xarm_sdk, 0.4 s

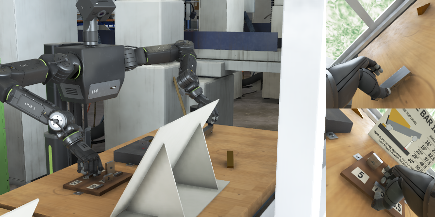R 450 -445 13, 0 0 -100, 99 11 0, 16, tips 14 18 91, 14 57 92, 5 37 63, -9 34 55, -18 33 50. L 476 260 67, 0 0 -100, -98 -20 0, 44, tips 12 -11 104, 18 -67 106, 3 -68 105, -10 -68 102, -23 -69 92. Base. Camera 1479 -1513 525, -56 81 -19, 82 57 -1
right.set_servo_cartesian([449.8, -445.5, 13.1, 179.9, -0.1, 96.6])
right.set_gripper_position(174)
right.move_thumb(13.7, 17.8, 90.6)
right.move_index(14.2, 57.1, 91.6)
right.move_middle(5.3, 36.7, 62.6)
right.move_ring(-8.7, 33.7, 55.3)
right.move_little(-18.0, 32.8, 50.2)
left.set_servo_cartesian([475.8, 259.6, 67.2, -180.0, -0.2, -78.4])
left.set_gripper_position(463)
left.move_thumb(12.3, -11.2, 104.4)
left.move_index(17.6, -67.5, 105.6)
left.move_middle(3.4, -68.0, 105.4)
left.move_ring(-10.4, -68.4, 102.2)
left.move_little(-23.1, -69.4, 92.1)
base.move(0.0, 0.0, 0.0)

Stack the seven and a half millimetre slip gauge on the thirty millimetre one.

right.set_servo_cartesian([449.6, -445.7, 6.2, 179.9, -0.1, 96.6])
right.set_gripper_position(120)
right.move_thumb(13.7, 21.6, 89.6)
right.move_index(14.3, 52.3, 90.6)
right.move_middle(5.4, 36.7, 61.8)
right.move_ring(-8.3, 33.7, 54.7)
right.move_little(-18.1, 32.8, 49.4)
left.set_servo_cartesian([475.8, 259.8, 67.1, -180.0, -0.2, -78.4])
left.move_thumb(12.3, -10.5, 104.4)
left.move_index(17.6, -67.9, 105.6)
left.move_middle(3.4, -68.1, 105.3)
left.move_ring(-10.4, -68.3, 102.2)
